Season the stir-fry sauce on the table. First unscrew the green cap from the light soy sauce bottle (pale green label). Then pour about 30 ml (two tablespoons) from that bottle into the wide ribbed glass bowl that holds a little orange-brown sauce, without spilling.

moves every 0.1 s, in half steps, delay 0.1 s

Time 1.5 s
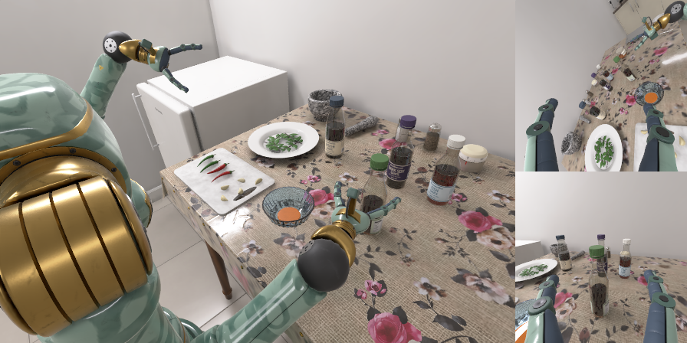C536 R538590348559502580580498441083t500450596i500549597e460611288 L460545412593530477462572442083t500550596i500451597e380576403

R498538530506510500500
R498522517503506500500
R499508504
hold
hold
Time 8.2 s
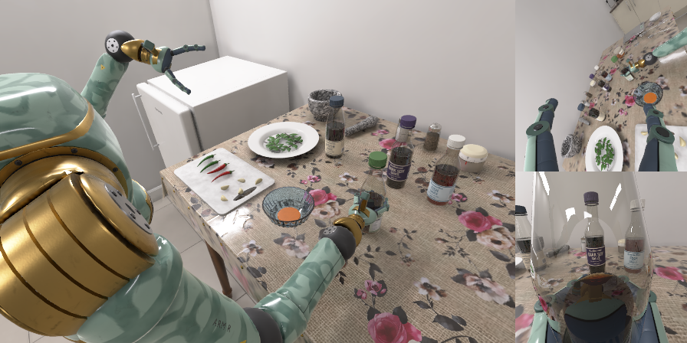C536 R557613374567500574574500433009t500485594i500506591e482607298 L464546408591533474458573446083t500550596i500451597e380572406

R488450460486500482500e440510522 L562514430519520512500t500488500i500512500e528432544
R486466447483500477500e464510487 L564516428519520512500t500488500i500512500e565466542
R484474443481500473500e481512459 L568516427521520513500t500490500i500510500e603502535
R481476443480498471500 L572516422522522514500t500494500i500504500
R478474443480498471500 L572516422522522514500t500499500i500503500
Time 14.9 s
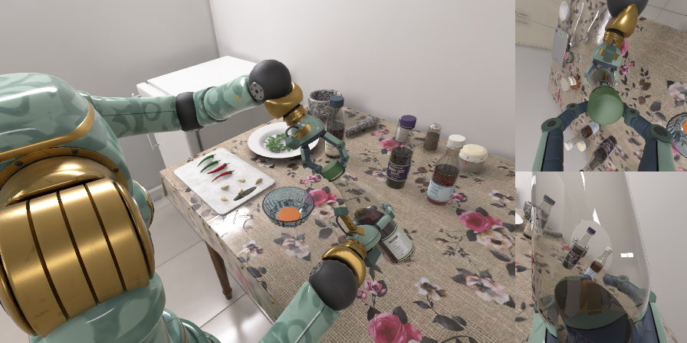C536 R545594343563493577557436448010t500485593i500507593e470609270 L525573347554577465428564529025t500521595i500485596e456565398

L496500499484478509500t500474488
R500498500 L497500500482478511500
L497498500482476511500
L497498500485476511500
L496498499489484506500
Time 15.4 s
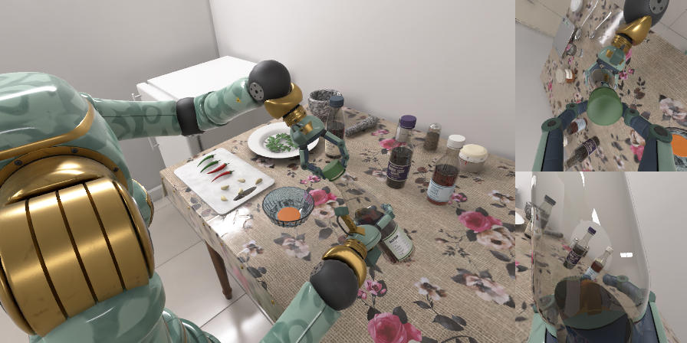C536 R545594343562494578557436449010t500485593i500506593e470608269 L525574347554576465419559505025t500521595i500485596e456567396

hold
L496498502
L496498502499498501500
hold
L497498500i500538470
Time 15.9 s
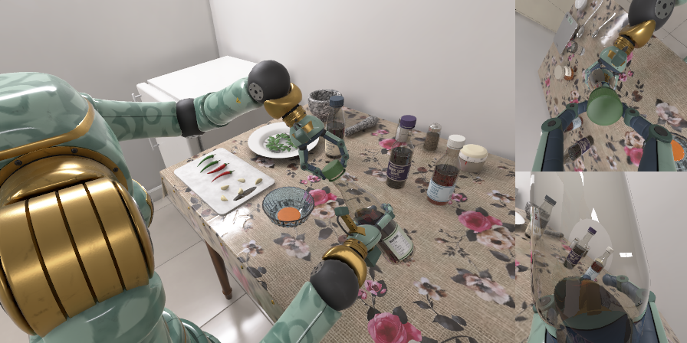C536 R545594343562494578557436449010t500485593i500506593e470608269 L525574347554576464419558502025t500521595i500485596e456567396

hold
hold
L496498502491486508500
L496500502481472512500
L496500502470458519500
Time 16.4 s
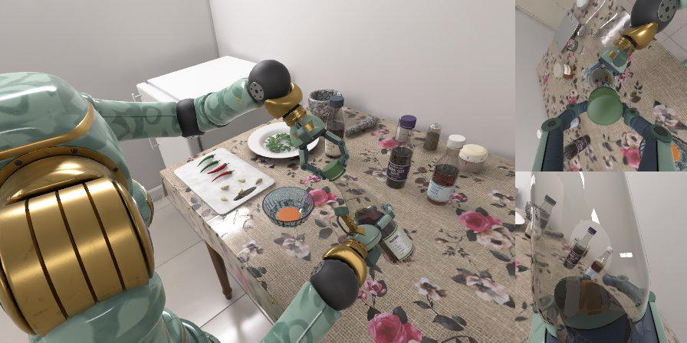C536 R545594343562494578557436449010t500485593i500506593e470608269 L525574347554576465417556495025t500521595i500485596e456568396

L496498502460444526500
L496498502450430533500
L496500502444420536500t500476491i500535475e501530477
L496498502441416539500t500477491i500534476
L494498500439414539500t500476490i500535475
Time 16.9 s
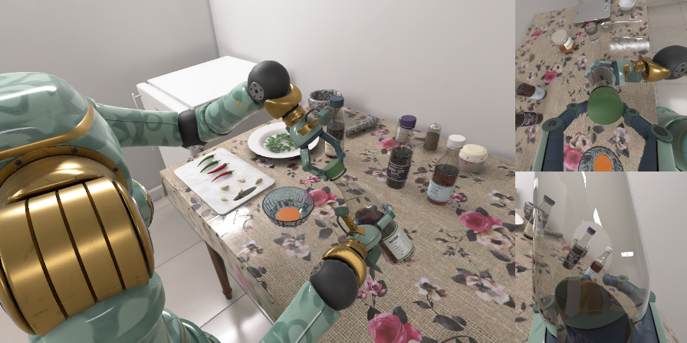C536 R545594343563493578557436448010t500485593i500506593e470608270 L525574348554576465435511425025t500522595i500486596e456574391

L494498500439414539500t500475490
L494498500440414540500t500475489i500536473e505530467
L496498499440414540500t500474489
L496498499439414539500i500536472
L496498499440414538500t500473488i500537471
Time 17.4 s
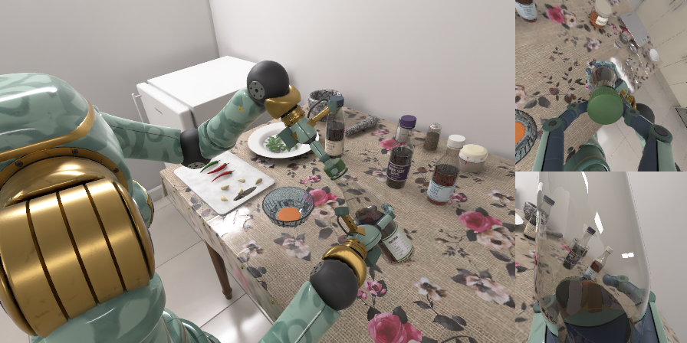C536 R545594343563493577557436448010t500485593i500506593e470609270 L524574347554576464513451414025t500522595i500486596e457581383

L494498498440414540500e504514471
L494496498440414540500e504504490
L497496497440414540500e501498501
L497496497439414539500e501498499
L497496497439414539500e500498500
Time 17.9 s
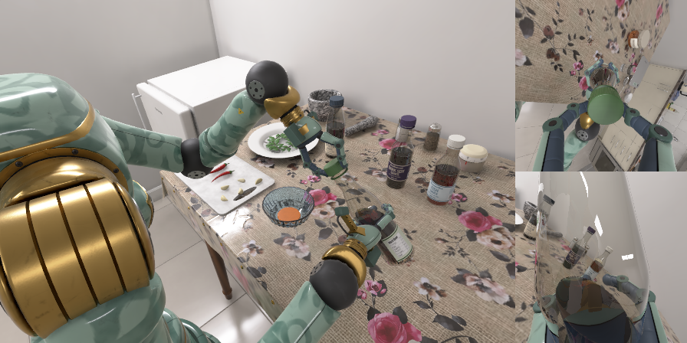C536 R545594343563494577557436448010t500485593i500506593e470609270 L524573347554576464578439487025t500522595i500486596e458583380

L497496497440414540500e501496501
L497496500440414540500e503496503
L497496500440414540500e504496501
L499496499439414539500e503498497
L500494500439414539500e504498496
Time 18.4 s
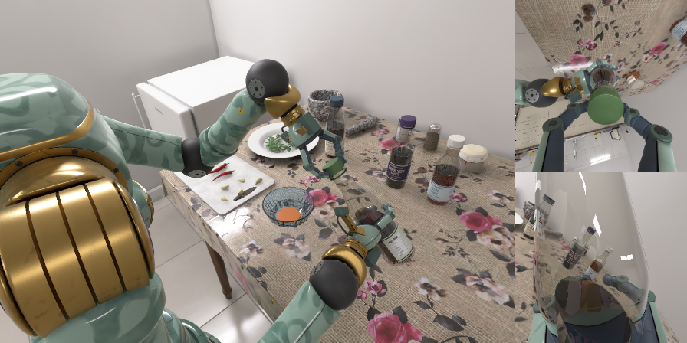C536 R545594343563493577557436448010t500485593i500506593e470609270 L524573346554577465567486573025t500522595i500486596e459583380

L499496501439414539500e503498500
L499496501439414539500e503498500
L499496501441418539500e503498497
L499496501454434531500e501496501
L499498501467452522500
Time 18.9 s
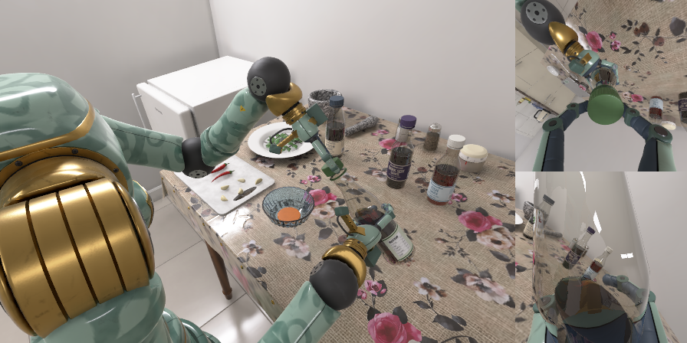C536 R545594343563493577557436448010t500485593i500506593e470609270 L525572346554577465503540591025t500522595i500486596e459582379

L497498503481474512500
L496498502492490503500
hold
hold
hold
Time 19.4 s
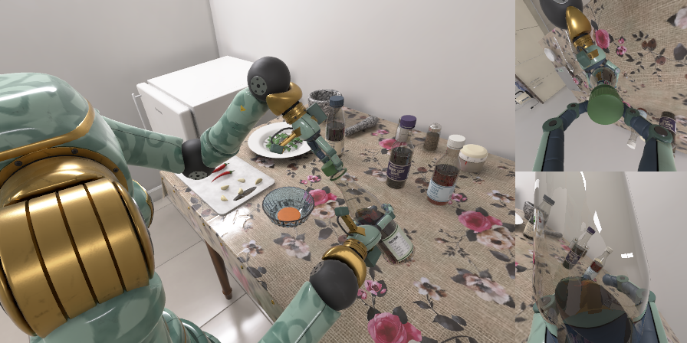C536 R545594343563493577557436448010t500485593i500506593e470609270 L525572347554576465484551585025t500522595i500486596e459583378

L494496500
L492492503
L490488505
L490488505
L490490505
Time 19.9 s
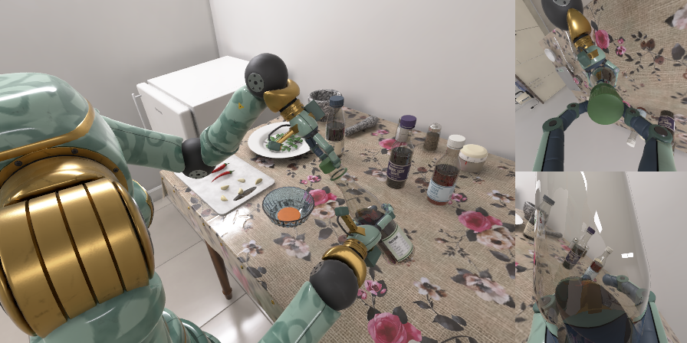C536 R545594343563493577557436448010t500485593i500506593e470609270 L524571347554576465484550585025t500522595i500486596e459582379

L492490503
L493492502
hold
hold
hold
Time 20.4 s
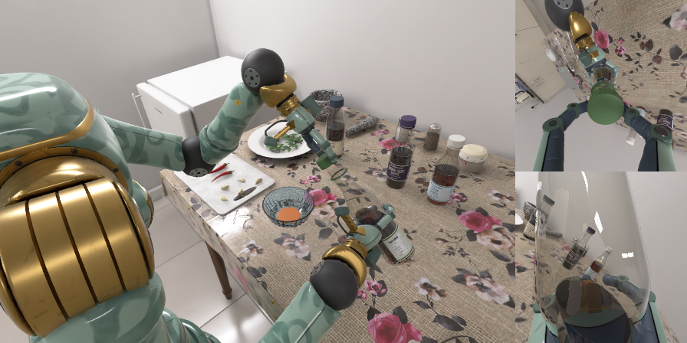C536 R545594343563493577557436448010t500485593i500506593e470609270 L523569348554576465484550585025t500522595i500486596e459582379

R496500504499498499500 L486484506e499484523
R495502512497496497500 L475468516e497474540
R494504524496494496500 L470462519e498474536
R494508534494490495500 L471464517e498476530
R491512546494486492500 L478470513e496476526
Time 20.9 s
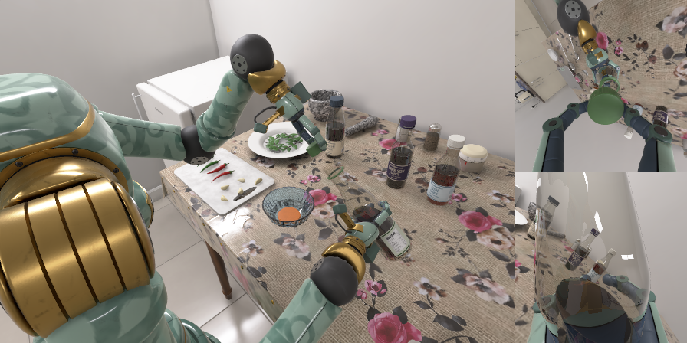C536 R544595348559494581558434453010t500485593i500506593e473608270 L518562351554576465484550585025t500522595i500486596e459577387

R491514556492482491500 L485478508e496482520
R488518564491478489500 L489488503
R489522570489476488500
R489522573489476488500
R489522573489478488500
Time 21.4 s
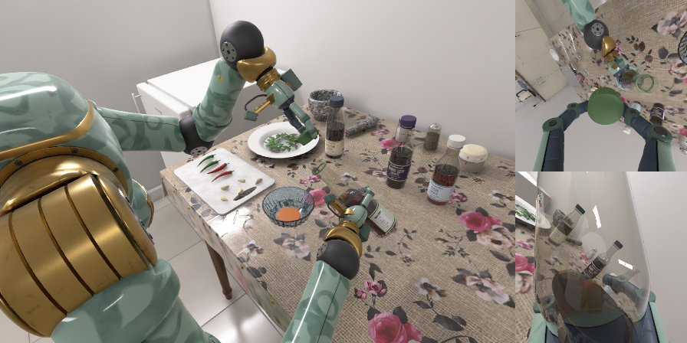C536 R542601365541495591558425469010t500485593i500506593e494601271 L516560352554576465484550585025t500522595i500486596e458574389

R490522569488480487500
R490520563486480485500
R490520553489482482500
R493520542489486479500
R493518529490490478500
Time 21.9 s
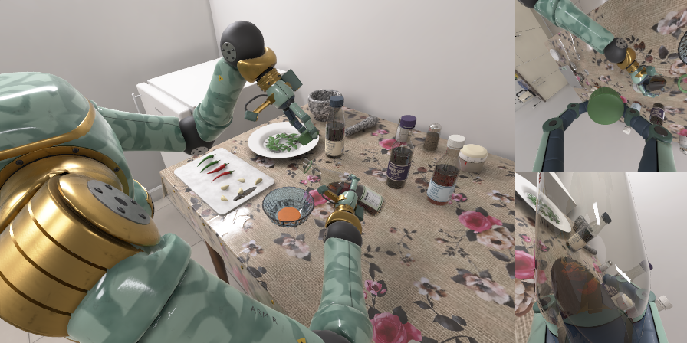C536 R540608381526499597550414486010t500485593i500506593e510590281 L516560352554576465484550585025t500522595i500486596e458574389

R494516519492492476500
R496514510493496475500
R497512503493500475500
R497510500495500479500
R497508500495500482500
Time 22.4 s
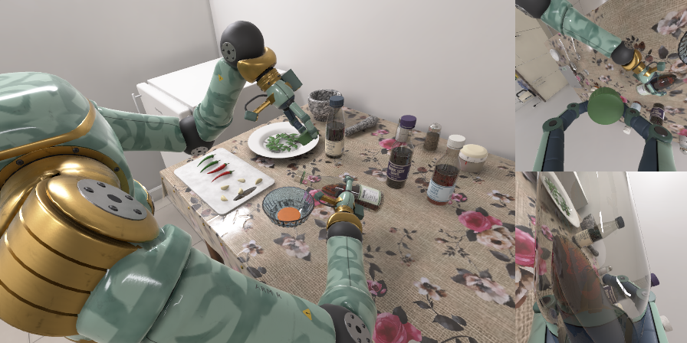C536 R540612384523500597531405493010t500485593i500506593e512589285 L516560352554576465484550585025t500522595i500486596e458574389

R499504501496500486500
R497502500497500492500
R497500500497500495500
hold
hold
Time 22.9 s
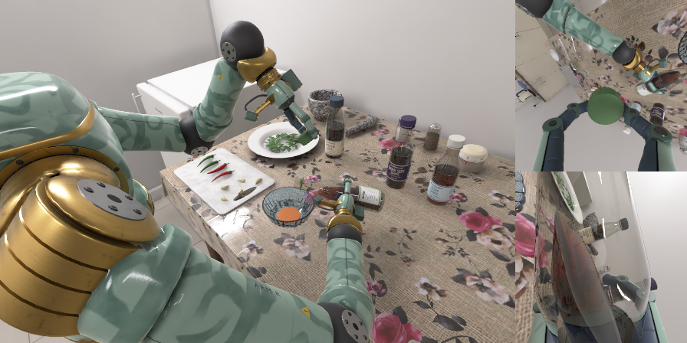C536 R540614384523501597523403495010t500485593i500506593e511589286 L516560352554576465484550585025t500522595i500486596e458574389

hold
hold
hold
hold
hold
